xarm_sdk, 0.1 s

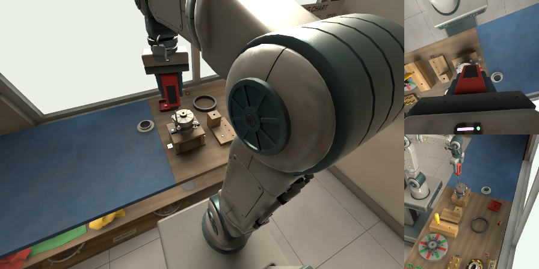R 398 39 299, -3 1 -100, 23 97 0, 42. Camera -8 118 577, 59 -26 -76, -41 -91 0
arm.set_servo_cartesian([398.2, 39.1, 299.2, 179.8, -1.6, 166.4])
arm.set_gripper_position(323)

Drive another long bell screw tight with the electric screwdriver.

arm.set_servo_cartesian([398.7, 38.8, 287.2, 180.0, -2.4, 166.4])
arm.set_gripper_position(245)
